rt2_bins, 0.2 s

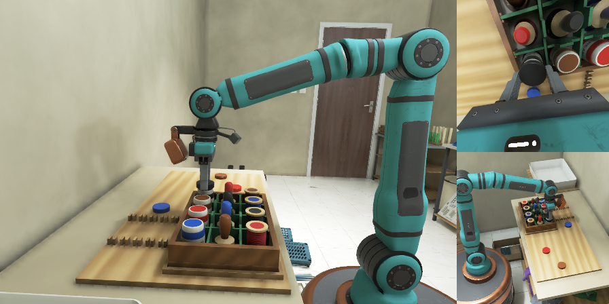R 612 -54 116, 0 0 -100, 12 99 0, 51. Camera 619 707 366, -9 -97 -21, -100 9 3

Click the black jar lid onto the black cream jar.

0 128 128 122 128 128 128 163
